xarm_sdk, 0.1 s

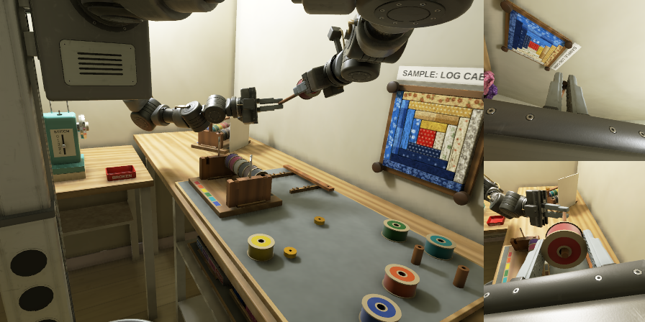R 539 -178 1155, 24 91 -34, 96 -16 24, 57. L 582 -9 1091, 79 -60 14, 9 33 94, 8. Base. Camera -32 -771 1206, 51 80 -31, 85 -52 4
right.set_servo_cartesian([538.7, -177.8, 1155.5, 144.9, -65.3, 113.2])
right.set_gripper_position(439)
left.set_servo_cartesian([582.4, -9.1, 1090.7, 81.6, 18.1, 50.1])
left.set_gripper_position(65)
base.move(0.0, 0.0, 0.0)

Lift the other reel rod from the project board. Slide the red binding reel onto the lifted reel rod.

right.set_servo_cartesian([538.5, -178.0, 1155.7, 144.8, -65.3, 113.3])
right.set_gripper_position(355)
left.set_servo_cartesian([582.1, -9.1, 1090.8, 82.9, 18.7, 54.1])
left.set_gripper_position(3)
